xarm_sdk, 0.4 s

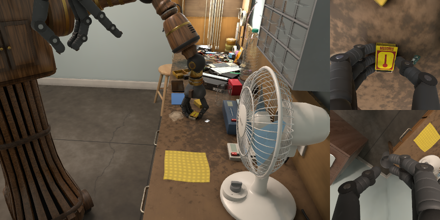R 665 36 461, 0 0 -100, 0 100 0, 14, tips 0 -17 145, 23 15 146, 0 15 146, -23 101 131. L 497 607 19, 4 2 -100, 94 33 4, 33, tips 0 27 146, 23 -24 147, 0 -25 147, -23 -25 147. Camera 1175 -143 596, -67 56 -49, 64 77 1
right.set_servo_cartesian([664.8, 36.5, 461.2, 180.0, 0.0, -179.9])
right.set_gripper_position(94)
right.move_thumb(0.0, -16.7, 145.0)
right.move_index(23.0, 15.0, 146.4)
right.move_middle(0.0, 15.0, 146.4)
right.move_ring(-23.0, 101.1, 130.6)
left.set_servo_cartesian([497.5, 606.8, 18.9, 177.5, -0.1, 109.4])
left.set_gripper_position(225)
left.move_thumb(0.0, 26.6, 145.5)
left.move_index(23.0, -24.1, 146.8)
left.move_middle(0.0, -24.5, 146.7)
left.move_ring(-23.0, -24.5, 146.7)

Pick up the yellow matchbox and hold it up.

right.set_servo_cartesian([665.5, 37.1, 460.9, 180.0, 0.0, -180.0])
right.move_thumb(0.0, -16.6, 145.0)
right.move_index(23.0, 15.2, 146.3)
right.move_middle(0.0, 15.2, 146.3)
right.move_ring(-23.0, 103.3, 128.4)
left.set_servo_cartesian([498.2, 607.6, 17.4, 177.2, -0.1, 109.4])
left.set_gripper_position(108)
left.move_thumb(0.0, 1.6, 135.2)
left.move_index(23.0, -11.9, 142.7)
left.move_middle(0.0, -12.3, 142.6)
left.move_ring(-23.0, -13.2, 142.6)
